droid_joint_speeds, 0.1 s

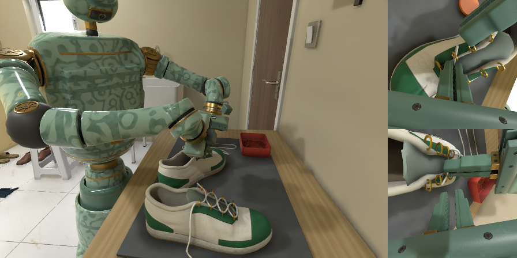R joints 84 14 -78 69 132 -73 45, 545 79 121, -16 73 -67, -26 62 74, 10. L joints 67 42 -60 107 -129 91 -12, 506 116 86, 11 -46 -88, -67 -69 27, 2. Torso joints 266. Base. Camera 871 -385 406, -59 72 -37, 77 64 0

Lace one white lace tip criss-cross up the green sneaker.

[0.00, 0.00, 0.00, 0.00, 0.00, 0.00, 0.00, 0.91, 0.00, 0.00, 0.00, 0.00, 0.00, 0.00, 0.00, 1.00, 0.000, 0.000, 0.000, 0.00]
